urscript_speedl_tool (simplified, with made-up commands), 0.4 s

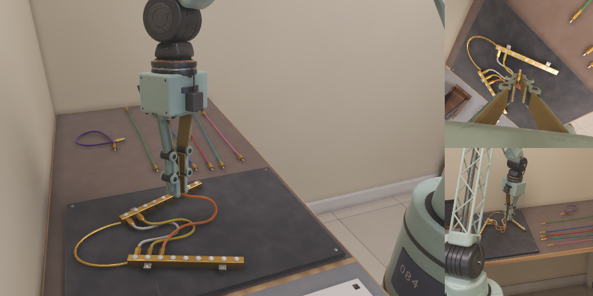R -90 453 653, 0 98 -20, 57 16 80, 11. Base. Camera 547, 1 48 88, 100 -2 0

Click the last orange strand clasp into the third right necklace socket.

speedl(in_tool([0.039, -0.067, 0.088, 0.12, 0.01, 0.39]), a=5)
rq_move(255)
set_base([0.000, 0.000, 0.000])
